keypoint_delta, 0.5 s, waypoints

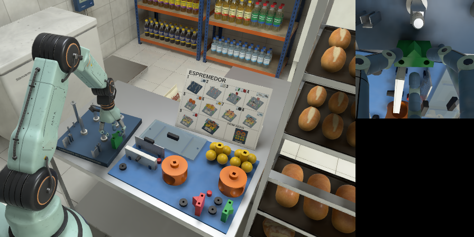R -285 917 948, 4 100 -2, 76 -2 65, 39, tips 0 -27 146, 24 14 146, -25 14 146. Base. Camera 1022, 0 66 75, 100 -1 0

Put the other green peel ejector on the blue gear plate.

R515421489486499501511500501t500495501i505502501m496503500
